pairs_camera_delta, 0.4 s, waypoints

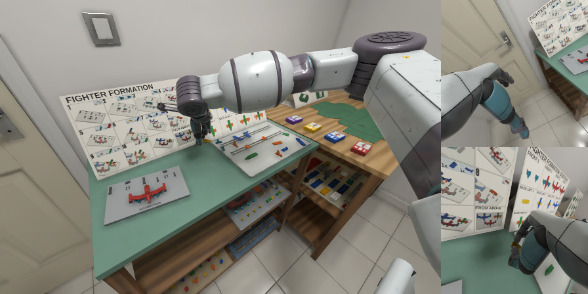R -71 -25 672, 1 81 59, 21 -58 79, 4, tips 24 41 133, 27 74 136, 9 56 79. L -489 151 138, 0 81 58, 55 48 -68, 119, tips 22 14 152, 30 -130 154, 6 -130 154. Base. Head -34 36. Camera 446, 0 -81 -58

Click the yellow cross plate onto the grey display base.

R: position x=-120 y=+53 z=-74 rotation rx=-1.3 ry=-16.0 rz=-11.6 grip=-4 thumb thumb_x=+1 thumb_y=+4 thumb_z=-2 index index_x=+1 index_y=-3 index_z=-2 middle middle_x=+0 middle_y=+0 middle_z=+0 | L: position x=+0 y=-1 z=+0 rotation rx=+0.1 ry=+0.0 rz=+0.0 | base forward=+0 left=+0 turn_left=+0.0 | head pan=+0.1 tilt=+0.0
